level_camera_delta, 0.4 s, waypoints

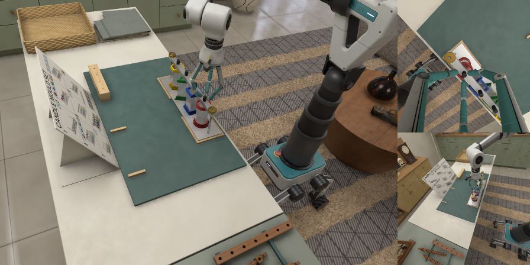R 99 710 861, 0 100 0, -73 0 68, 28, tips 0 -22 199, 15 9 199, -18 10 199. Base. Camera 1664, 7 73 68, 99 -10 0

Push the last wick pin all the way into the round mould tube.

R466411488500501500593t500455501i542524501m460523501 B500500500
